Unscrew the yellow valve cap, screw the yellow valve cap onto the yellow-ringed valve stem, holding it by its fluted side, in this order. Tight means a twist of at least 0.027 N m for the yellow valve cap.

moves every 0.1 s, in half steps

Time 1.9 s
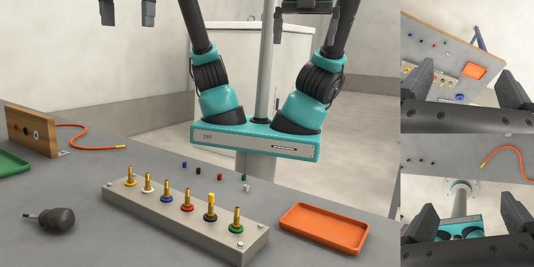C516 R461492441500600499407501537094 L556500421500600499593500463094

L500500500500500500460
L496504495500514500460
L488510484502536501460
L474522468502562501460
L462532453500584500460
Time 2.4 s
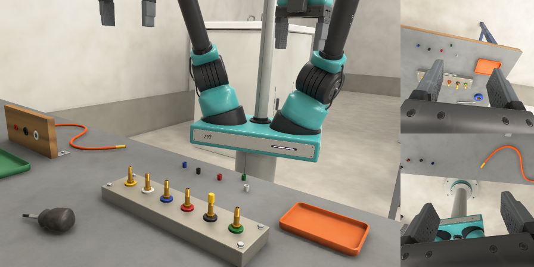C516 R461492441500600499407501537094 L552503417500600500575500434063

L453542439500596500461
L444550427500600500500
L437556419499600502500
L432560414499598502500
L429566408499598502500
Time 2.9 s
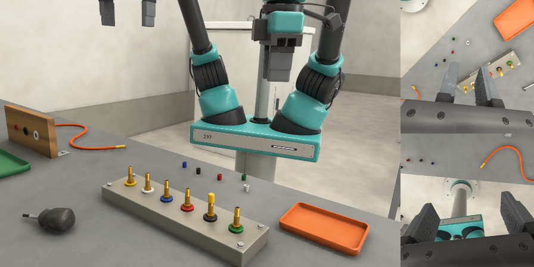C516 R461492441500600499407500537094 L536518395500600501492501400028

L427568407499596502500
L431566409497594501500
L432564414497594501500
L435564418499594502500
L442560426499592502500
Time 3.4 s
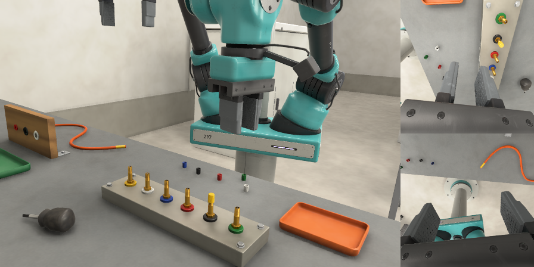C516 R461492441500600499407500537094 L518536372500600501417501444028

L447556433499592502500
L455550444499590502500
L467546455499592502500
L477538467499592502500
L485528481499580502500
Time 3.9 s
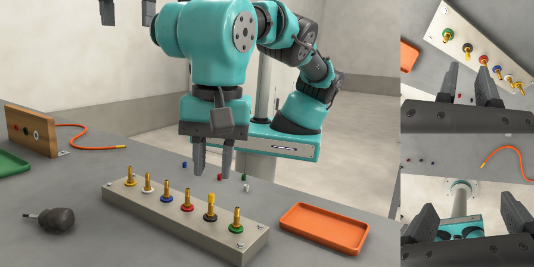C516 R461492441500600499407501537094 L509548360500600501403500525028

L492522494497562501500
L499508497497536501500
L500502500
hold
hold
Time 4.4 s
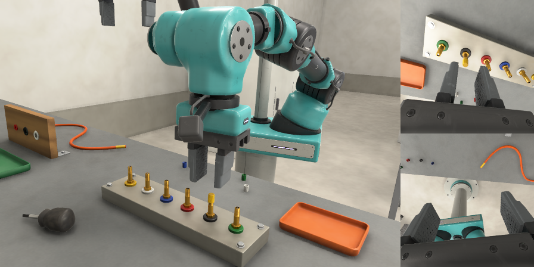C516 R461492441500600499407501537094 L508550359500600500411500546028

L503514499500500500492
L506526497
L506532497
L501530498
L500524500
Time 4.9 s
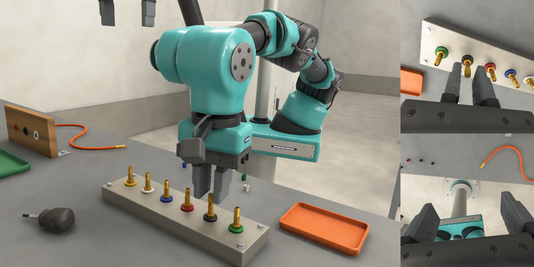C516 R461492441500600499407501537094 L509557359500600500411500547020

L500514500
L500506500
hold
hold
hold
L500500500500500500495
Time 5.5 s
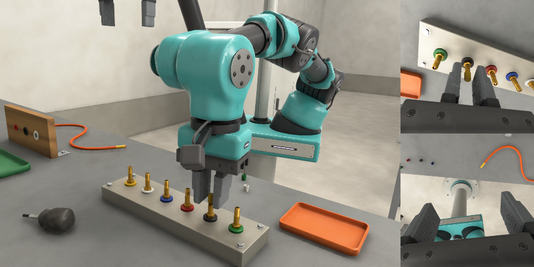C516 R461492441500600499407501537094 L509558359500600500411500547020

hold
L500500500500500500495
L500500500500500500495
L500500500500500500496
L500500500500500500497
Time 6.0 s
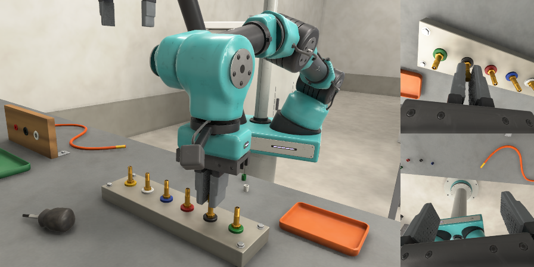C516 R461492441500600499407501537094 L509558359500600500411500547009

hold
L501500498500500500497
L501500498500476500500
L501500498500434500500
L501500498501404498500
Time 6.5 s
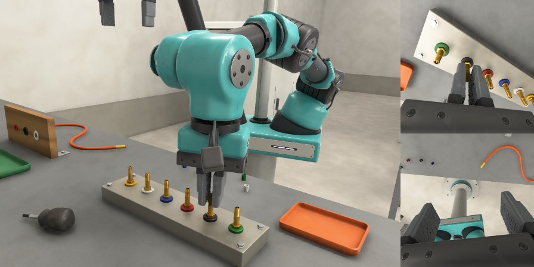C516 R461492441500600499407501537094 L509558359500600500401500517009

L500500500501396498500
L500500500500394500500
L500500500500392500500
L500500500501394498500
L500500500501394498500
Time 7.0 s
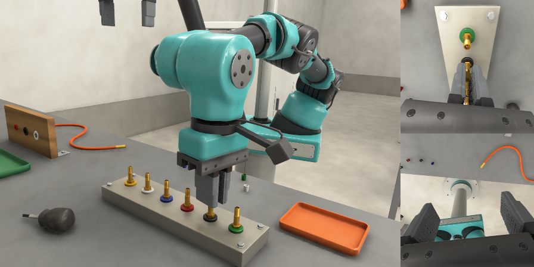C516 R461492441500600499407501537094 L509558359500600500433500426009

L500500500500394500500
L500500500500396500500
L500500500501398498500
L500500500501394498500
L501500498501394498500
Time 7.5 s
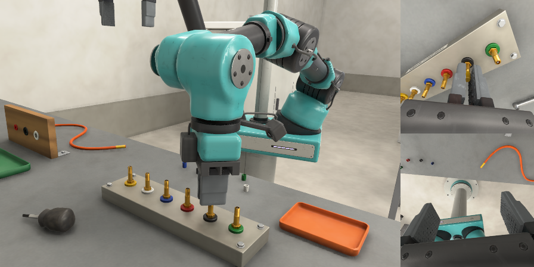C516 R461492441500600499407501537094 L509558359500600500525500403009

L501500498501396498500
L501500498500396500500
L501500498498394499500
L501500498499396497500
L501500498501394498500
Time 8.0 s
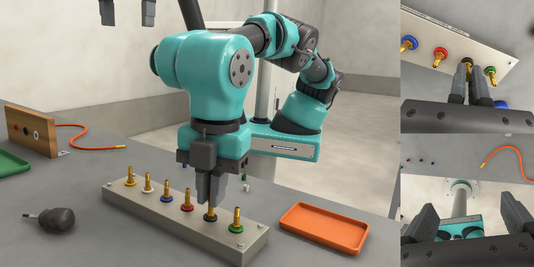C516 R461492441500600499407501537094 L509558359501600500595500468009

L501500498500394500500
L501500498500396500500
L501500498500394500500
L501500498500394500500
L501500498501396498500
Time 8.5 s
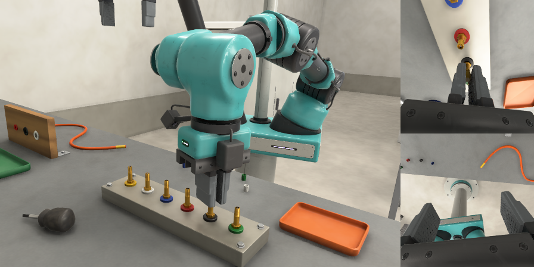C516 R461492441500600499407501537094 L509558359499600500579500561009

L501500498501396498500
L501500498499394497500
L501500498499396497500
L501500498500396500500
L501500498500394500500
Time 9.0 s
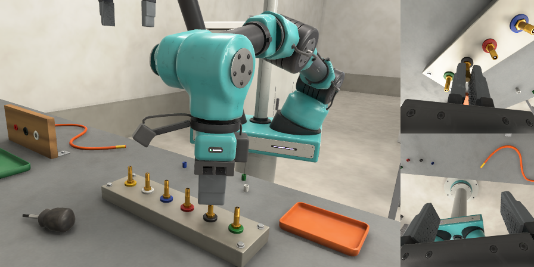C516 R461492441500600499407501537094 L509558359499600500492500600009

L501500498501396498500
L501500498499404497500
L501500498498444499500
L501500498500480500500
L501500498500498500500
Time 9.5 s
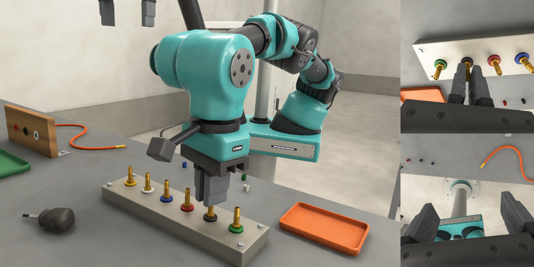C516 R461492441500600499407501537094 L509558359500600500440500580009

hold
hold
L501500498500504500505
L501500498500514500500
L500500500500548500500
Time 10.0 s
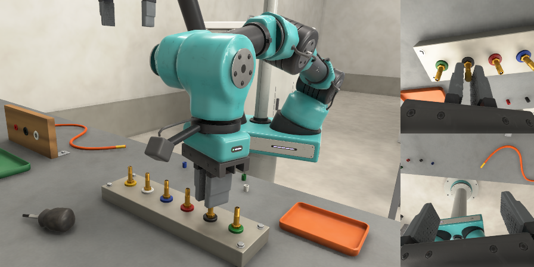C516 R461492441500600499407501537094 L509558359500600500448500585014

L500500500499584502500
L500500500499602502500
L500500500499606502500
L499500502500606500500
L500500500500606500500
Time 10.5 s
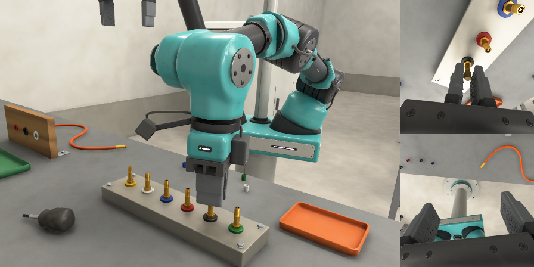C516 R461492441500600499407501537094 L509558359500600500540500592014

L500500500499604502500
L500500500499602502500
L500500500500602500500
L500502500500604500500
L500500500500604500500
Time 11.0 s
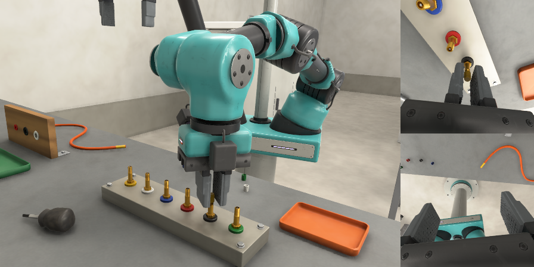C516 R461492441500600499407501537094 L509558359500600500598500517014

L500500500500604500500
L499500502499604502500
L500498500499602502500
L500500500500604500500
L500502500500606500500
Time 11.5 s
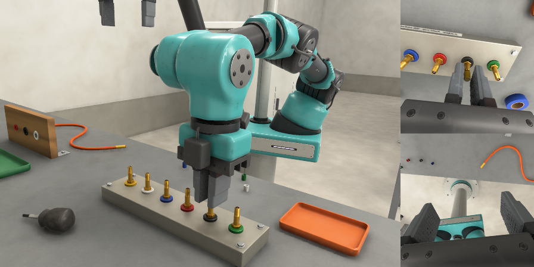C516 R461492441500600499407501537094 L509558359500600500569500428014

L500500500500606500500
L500500500500602500500
L500500500499606502500
L501498498499604502500
L500500500500606500500
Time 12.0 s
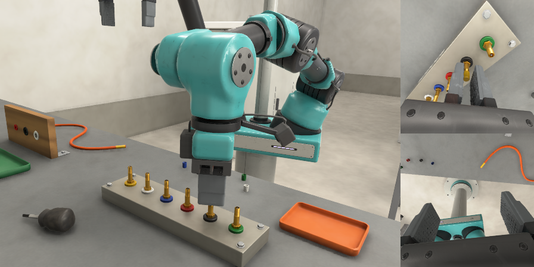C516 R461492441500600499407501537094 L509558359500600500478500402014

L499502502500606500500
L500500500499604502500
L501500498499606502500
L500500500500606500500
L500500500500604500500
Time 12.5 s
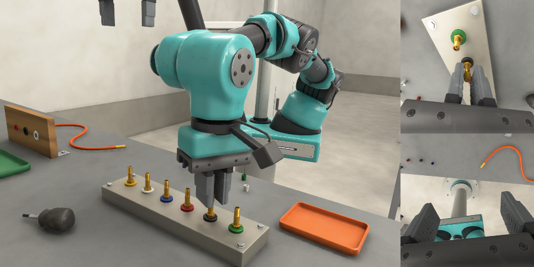C516 R461492441500600499407501537094 L509558359500600500410500456014

L500500500500604500500
L500500500499604502500
L500500500499606502500
L500500500500576500500
L500500500500534500500
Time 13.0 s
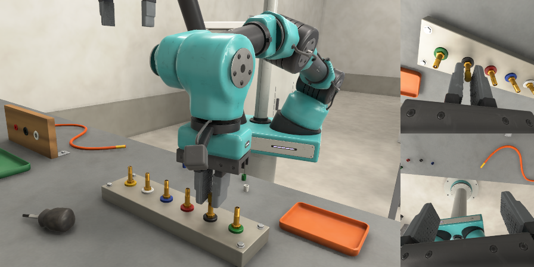C516 R461492441500600499407501537094 L509558359500600500411500545014

L500500500
hold
L500502500500498500495
L500500500
L500500500500496500497
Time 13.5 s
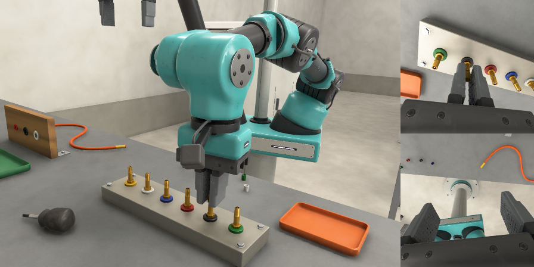C516 R461492441500600499407501537094 L509558359500600500411500546009

L501500498500468500500
L501500498501426498500
L501500498501402498497
L500500500500396500500
L501500498498396499500
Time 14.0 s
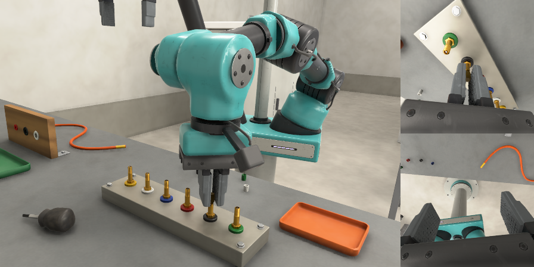C516 R461492441500600499407501537094 L509558359500600500404500473009

L501500498499394497500
L501500498501394498500
L500500500500394500500
L500500500500394500500
L501500498501396498500
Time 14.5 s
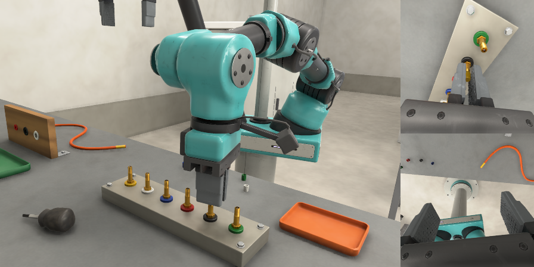C516 R461492441500600499407501537094 L509558359500600500470500405009

L501500498501396498500
L500500500498396499500
L500500500498396499500
L501500498500396500500
L501500498500398500500
